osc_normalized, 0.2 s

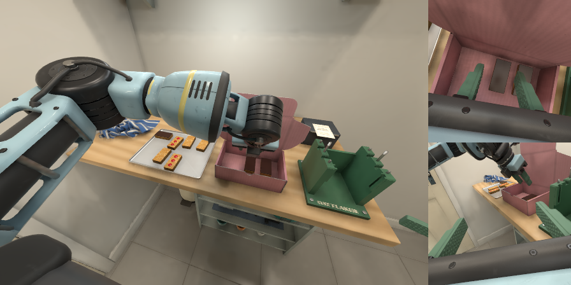R 362 -242 144, 41 91 -7, 91 -41 1, 110. L 593 12 94, 57 3 -82, 7 -100 1, 50. Base. Head 17 39. Camera 225 24 403, 74 22 -63, 29 -96 0

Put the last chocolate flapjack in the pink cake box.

[0.000, 0.000, 0.000, 0.000, 0.000, 0.000, -1.00, -0.050, 0.180, 0.140, -0.025, 0.003, 0.200, 0.10, 0.000, 0.000, 0.000, 0.000, 0.000]
